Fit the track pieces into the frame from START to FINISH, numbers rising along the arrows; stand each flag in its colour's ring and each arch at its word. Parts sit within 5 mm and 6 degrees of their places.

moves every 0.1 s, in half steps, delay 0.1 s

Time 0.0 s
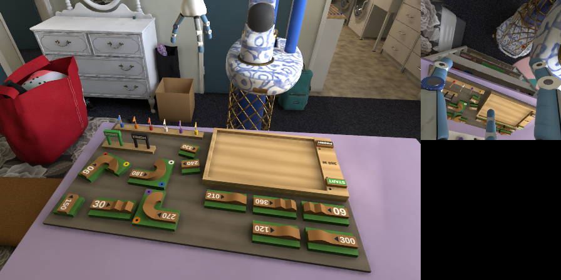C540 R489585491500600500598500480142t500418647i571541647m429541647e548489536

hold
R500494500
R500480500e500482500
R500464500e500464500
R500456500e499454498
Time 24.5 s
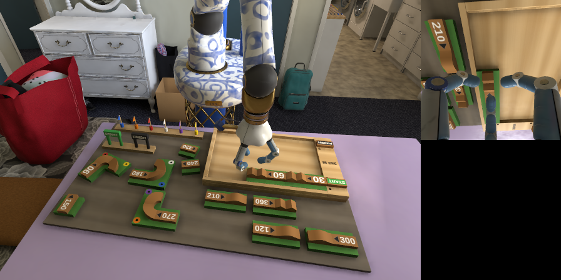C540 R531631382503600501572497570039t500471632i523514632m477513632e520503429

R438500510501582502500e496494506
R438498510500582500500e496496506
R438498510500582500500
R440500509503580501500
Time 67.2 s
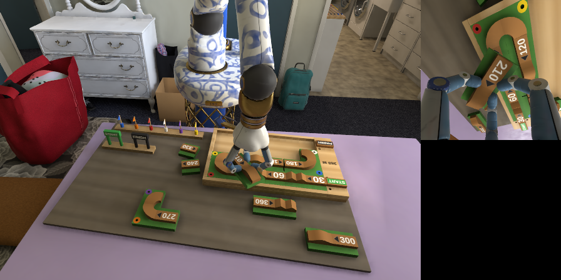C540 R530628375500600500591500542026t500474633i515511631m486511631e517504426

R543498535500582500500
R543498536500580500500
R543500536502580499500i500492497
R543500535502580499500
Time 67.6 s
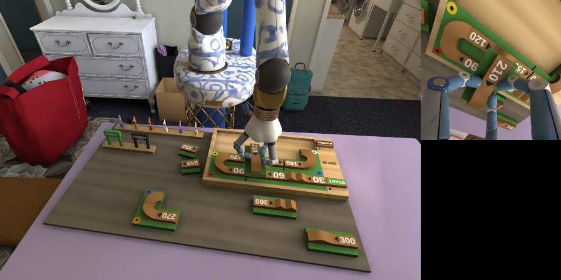C540 R539628382500600500599500485026t500473633i515511631m486511631e527503432

R543500535500580500500
R543498535500580500500
R543498535500580500500e548502539
R543500535502580499500e548504539
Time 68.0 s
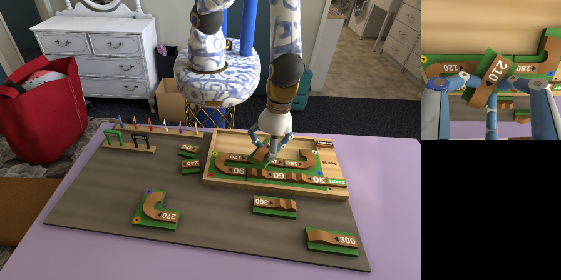C540 R547628389500600500574500433026t500473633i515511631m486511631e536502438

R543500536500580500500
R541502537500580500500
R541506535500578500500
R537520530502570499500
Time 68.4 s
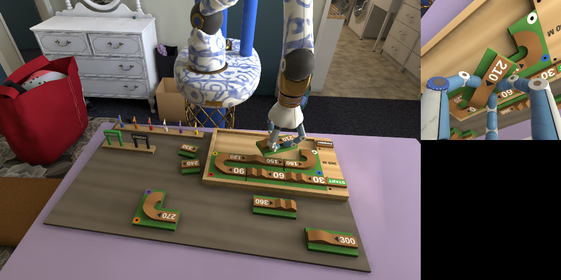C540 R556629397500600500525500403026t500473633i515511631m486511631e546503447

R531534524500558500500
R520534517500540500500
R512524511499524498500
R506512504499510498500
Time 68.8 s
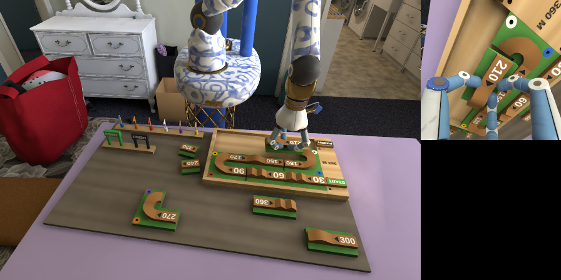C540 R561635402500600501489501401026t500473633i515511631m486511631e553507450

hold
R500500500500500500500
hold
hold
R500502500498500501500
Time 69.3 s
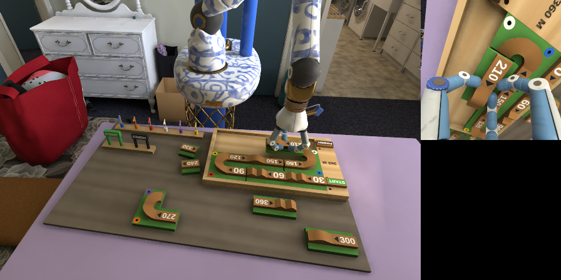C540 R562636402500600500486500401026t500473633i515511631m486511631e554508450

R500506500499500503500
R500510500499500503500
R500512500
R500512500
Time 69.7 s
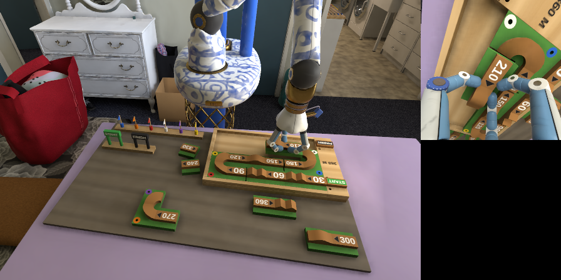C540 R562638402499600499485499401026t500473633i515511631m486511631e555509450

R500510500
R500510500
R498512501
R499512498
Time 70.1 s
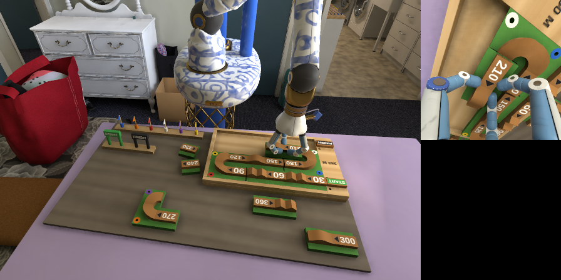C540 R562640402499600499485499401026t500473633i515511631m486511631e556511449

R501510497t500510494i500492498m499492498
R503508497
R501508497
R500506500
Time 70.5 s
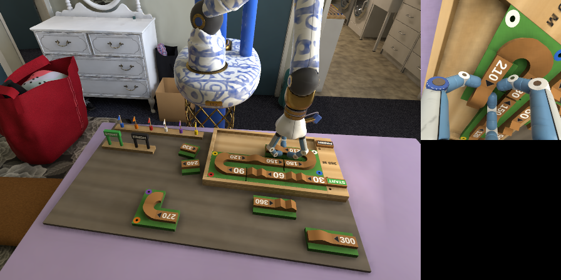C540 R562642401499600499485499401026t500473632i515511631m486511631e556512447

R500504500
hold
hold
R500500500t500506497i500497499m500497499
R500498500t500501500i500500501m500500501e506502506
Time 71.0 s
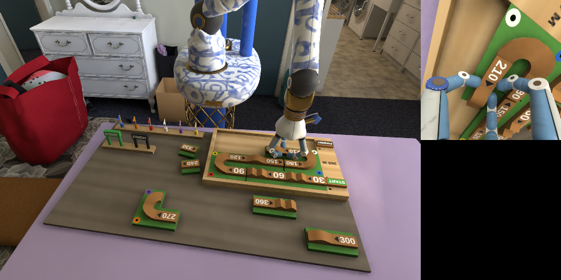C540 R562643401499600499486499401026t500473632i515510631m486510631e556513447

Rt500499500i501500500m499500500
Rt500498500i502501500m498501500
R500498500t500498500i503501500m497501500
R500496500t500497500i503501500m497501500
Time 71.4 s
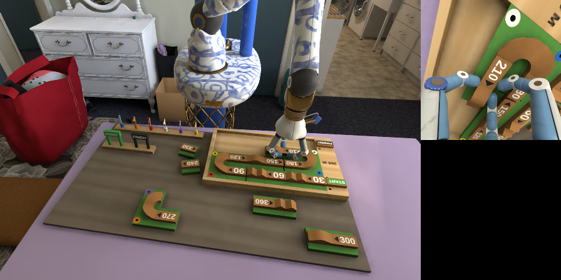C540 R562643401499600499485499401030t500471633i516512631m485512631e557513448

R500488500t500494501i509504500m490504500
R498478501t500496501i508504501m491504501
R498460501t500500499i507503501m492503501
R500444500i504501501
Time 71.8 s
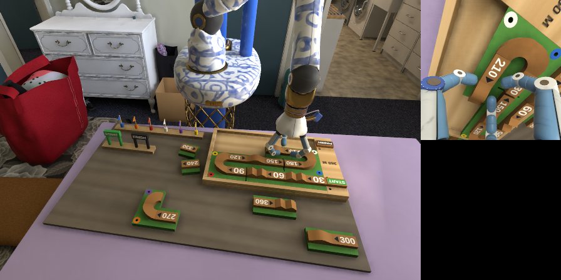C540 R562640401499600499485499401044t500466634i524515632m476515632e557512449

R500436500t500503499
R500438500m499500500
R500452500m499500500
R500470500
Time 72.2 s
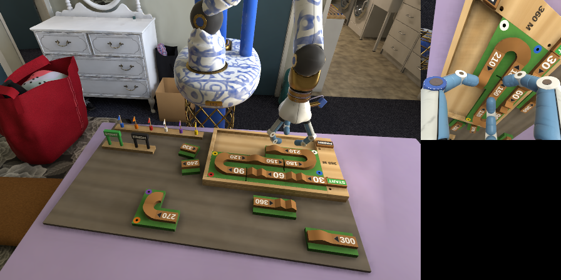C540 R562627401499600499485499401045t500469632i526515632m474515633e553505455

R500486500
hold
hold
hold
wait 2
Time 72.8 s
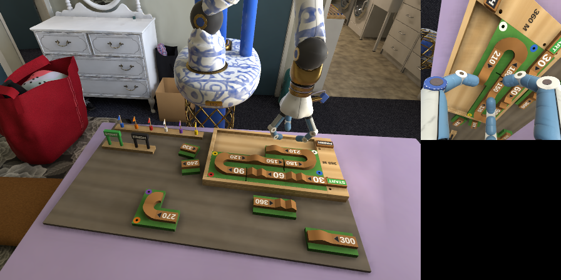C540 R562624401499600499485499401046t500469632i526515632m473515633e552503457

B499504500
B498510500
B496518500
B495524500
B494530500
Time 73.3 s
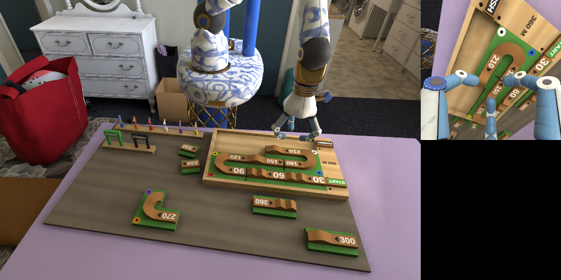C540 R566624402499600499486499401046t500469632i526515632m473515633e556503457

B493535500
B492539499
B492541499
B492541500
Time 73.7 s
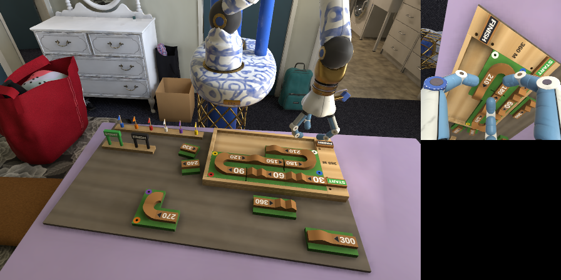C540 R580624404499600499485499401046t500469632i526515632m473515633e570503459

B492540500
B492538500
B493534500
B494528500
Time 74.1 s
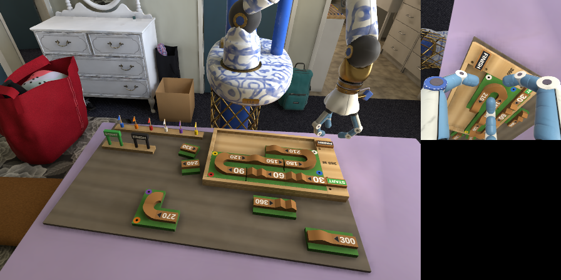C540 R597624406499600499485499401046t500469632i526515632m473515633e586503461

B495522499
B497515500
hold
hold
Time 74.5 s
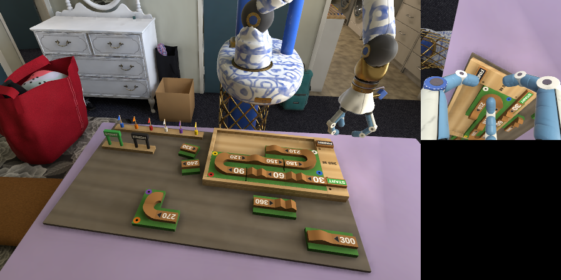C540 R606624407499600499485499401046t500469632i526515632m473515633e596503462

hold
hold
hold
hold
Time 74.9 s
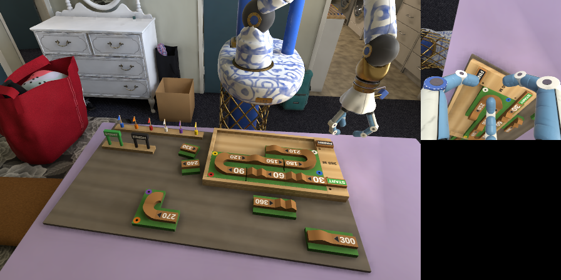C540 R607624407499600499485499401046t500469632i526515632m473515633e597503462

R487488500500502500500
R474478498500506500500
R448476496500510500500
R424482493500514500500
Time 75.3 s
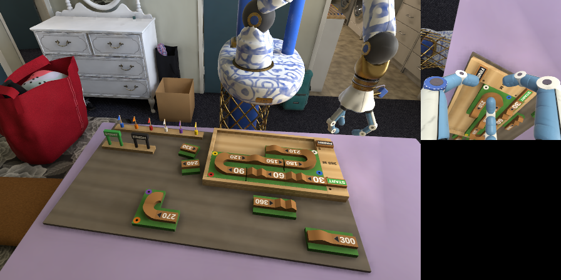C540 R604622407499600499484499401046t500469632i526515632m473515633e595501463

R398492489500518500500
R379496489500522500500
R370500488502524499500e456488468
R368500488503526501500
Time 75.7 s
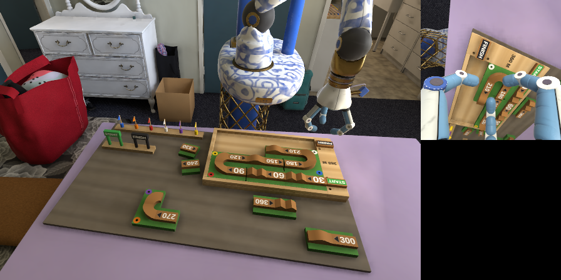C540 R585620404499600499472499404046t500469632i526515632m473515633e586496459

R368500488501526502500
R368500488500524500500
R368500488500524500500
R366500489501524502500
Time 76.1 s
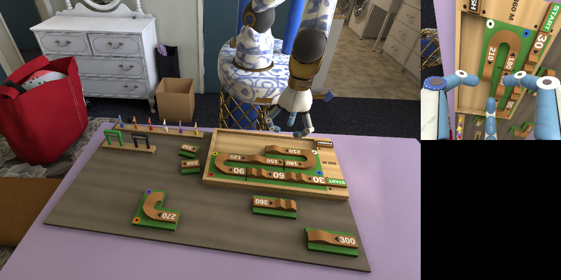C540 R558620402500600500455500411046t500469632i526515632m473515633e575495451

R368500488501526502500e454514456
R369502490501526502500e453520452
R370514488501524502500e446528444
R370528488498524501500e437538436
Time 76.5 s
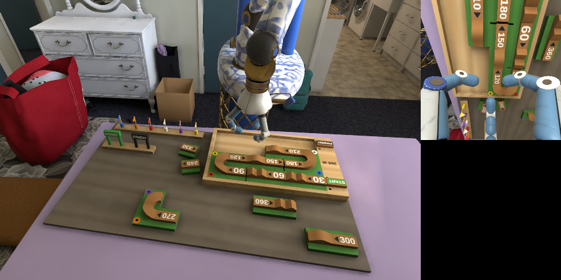C540 R530620399500600501439501420046t500469632i526515632m473515633e565498441

R370548488498524501500e427552429
R375564490499524503500
R387570490501520502500
R409564492498516501500
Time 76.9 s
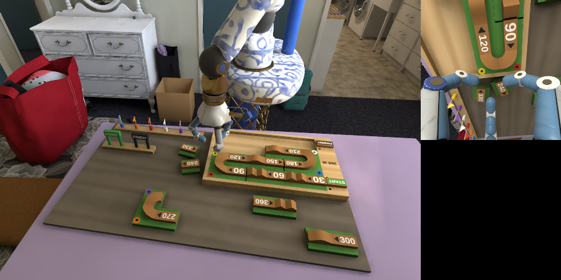C540 R503630396500600501426501432046t500469632i526515632m473515633e550508426

R437548495498512501500
R461530498498508501500
R484514497
hold
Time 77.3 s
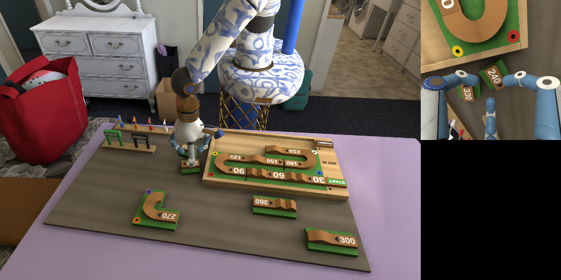C540 R489640394501600501420501439046t500469632i526515632m473515633e538518419

hold
hold
R500500500
hold
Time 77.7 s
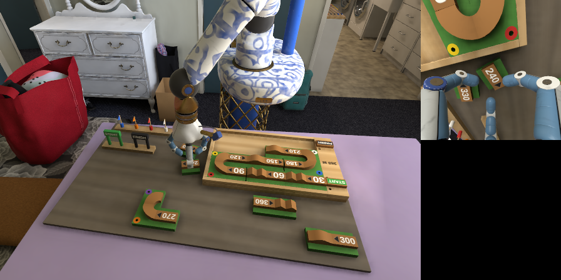C540 R488641394500600500420501440046t500469632i526515632m473515633e538519419

hold
R503500501
hold
R500500500
hold
R500502500
R502508499
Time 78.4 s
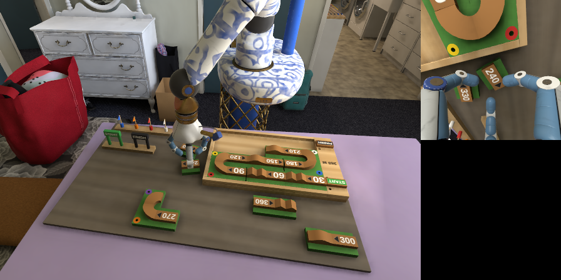C540 R488641394500600500420501440046t500469632i526515632m473515633e537519419

R502516499500502500500
R502520499
R500522500
R500520500
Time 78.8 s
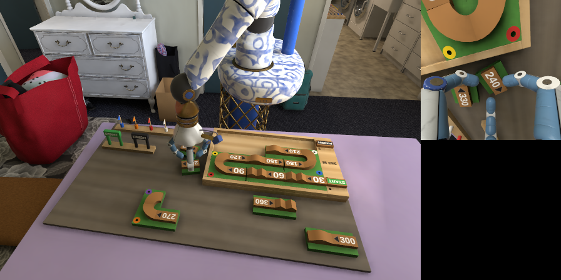C540 R489644394500600500420501440046t500469632i526515632m473515633e537520418

R500516500t500501500i498499500m502499500
R500508500t500507500i493496500m507496500
R500504500t500510500i490494500m510494500
Rt500511500i491495500m509495500
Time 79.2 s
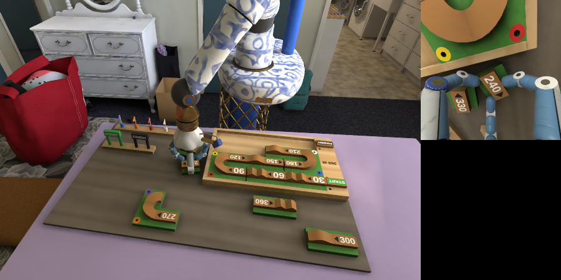C540 R489647394500600501420501440039t500473632i523514632m476514633e536522417

Rt500500499i499499498m501500498
Rt500501497i495497496m502500497
Rt500503495i492495493m504499495
Rt500502498i495496496m502501498
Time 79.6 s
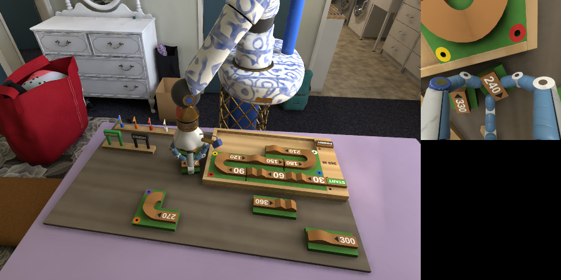C540 R489647394500600500420501440033t500475632i523513632m479510631e536522417

Rt500501499i496497497m502502499
Rm502503500
hold
Rt500501500i495496498
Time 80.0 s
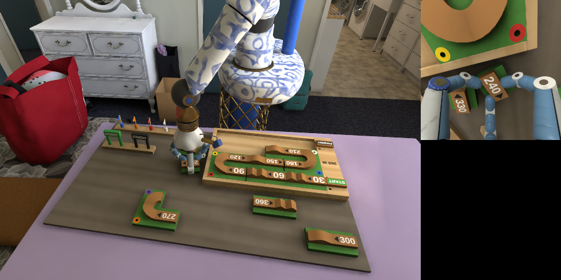C540 R489647394500600500420501440033t500476631i523513631m480510631e536523417

hold
hold
hold
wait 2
R500488500
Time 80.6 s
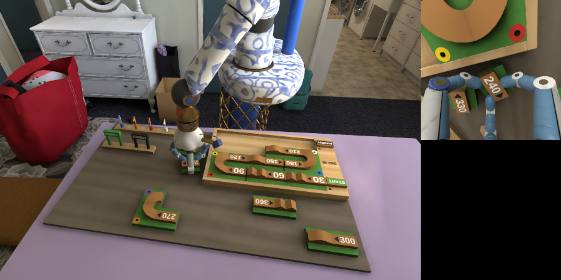C540 R489647394500600500420501440033t500476631i523513632m480511631e536523417

R500474500m502502500
R503452501e521474514
R508436504e528464520
R521434508500504500500i494496497m503502499e534456527
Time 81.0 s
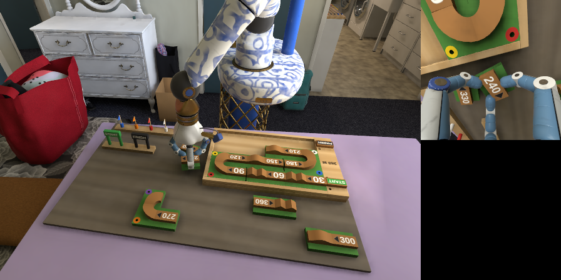C540 R489640394500600500420500440033t500476631i523513632m480511631e538519418

R537446515500508500500t500502499i493496497e539456529
R563466526502510499500i493495496m504501498e550460530
R583484534502512499500t500503498i493496496m505498497e554462531
R599496539500516500500e562464535
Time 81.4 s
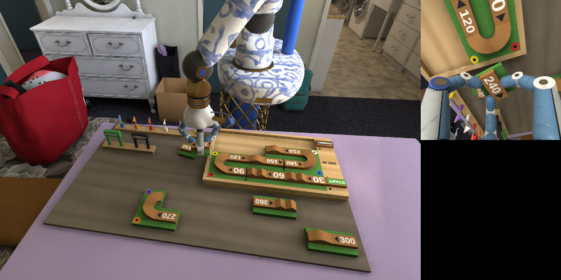C540 R499631398500600500417500445033t500476631i523513632m480511631e546510425

R608502543500518500500
R612512546502518499500i493496497
R609522544501516497500
R594538537501514497500t500502499
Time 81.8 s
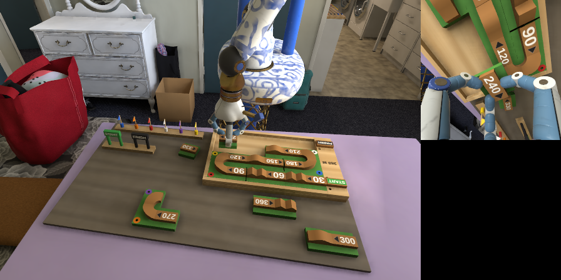C540 R521632408500600500410500456032t500476631i523513631m480509630e558503433

R575544530502512499500
R551538521500508500500m504501499
R532524513499506498500
R513512508
